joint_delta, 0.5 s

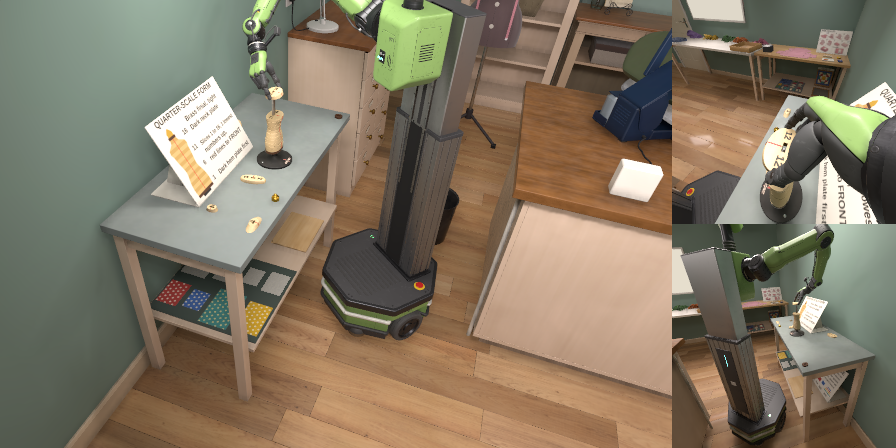R joints -39 121 109 38 111, 401 -253 1061, -34 38 -86, 73 68 1, 51, tips 16 3 124, 15 93 126, 7 45 63, -10 44 55. Torso joints 757. Base. Camera 1087 1218 1811, -43 -64 -64, -86 51 6

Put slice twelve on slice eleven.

R486496513461482485t501512500i500487501r500500500 T504
